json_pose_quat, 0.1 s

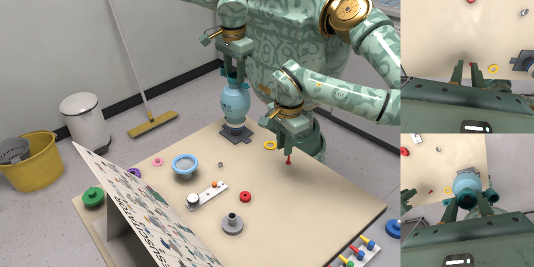R 332 49 222, 0 -1 -100, -1 -100 1, 43. L 356 275 102, 0 -1 -100, -17 -98 1, 20. Base. Camera 881 707 712, -41 -66 -63, -80 59 -10
{"right": {"position": [0.332, 0.049, 0.222], "rotation": [0.003, 1.000, -0.006, 0.002], "gripper": 0.043}, "left": {"position": [0.356, 0.275, 0.102], "rotation": [0.005, 0.996, -0.088, 0.002], "gripper": 0.020}, "base": [0.000, 0.000, 0.000]}

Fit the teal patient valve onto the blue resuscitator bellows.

{"right": {"position": [0.332, 0.049, 0.223], "rotation": [0.000, 1.000, -0.006, 0.000], "gripper": 0.033}, "left": {"position": [0.357, 0.275, 0.102]}}
